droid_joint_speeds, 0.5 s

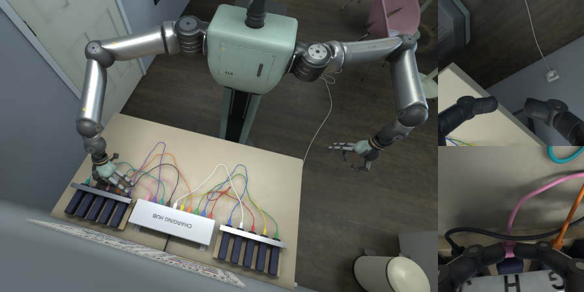R joints 81 66 -105 81 -39 -3 12, 632 -468 40, 45 8 -89, -7 100 6, 7, tips 0 -15 130, 23 103 128, 0 10 131, -23 105 127. L joints 80 121 -90 118 -69 9 -40, 256 563 139, 19 -14 -97, 62 78 1, 25, tips 0 22 129, 23 -102 129, 0 -21 131, -23 -103 129. Torso joints 771. Base. Camera 764 48 966, -46 -8 -89, -26 96 5

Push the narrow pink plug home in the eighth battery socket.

[-0.19, 0.18, 0.01, 0.12, 0.55, 0.02, -0.21, 1.00, 0.000, 0.000, 0.000, 0.000, 0.000, 0.000, 0.000, 0.000, 0.000, 0.000, 0.000, 0.000, 0.00, -0.01, 0.00, -0.01, 0.00, 0.00, 0.00, 0.80, 0.000, 0.000, 0.000, 0.000, 0.000, 0.000, 0.000, 0.000, 0.000, 0.000, 0.000, 0.000, 0.000, 0.000, 0.000, 0.000]
